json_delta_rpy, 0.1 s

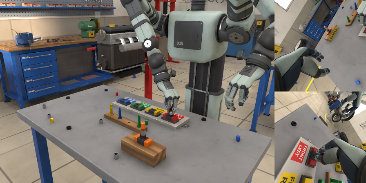R 408 109 50, 6 0 -100, 35 94 2, 0, tips 13 32 105, 20 39 104, 5 48 105, -8 35 49. L 434 349 154, -1 0 -100, -97 26 1, 34, tips 13 -16 104, 20 -62 105, 5 -63 105, -9 -34 55. Base. Camera 1074 538 411, -70 -63 -34, -67 74 0

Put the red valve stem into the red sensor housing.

{"right": {"position": {"x": -0.1, "y": -0.4, "z": -0.9}, "thumb": {"thumb_x": 0.1, "thumb_y": -3.0, "thumb_z": 1.0}, "index": {"index_x": -0.1, "index_y": -1.0, "index_z": -1.0}}}
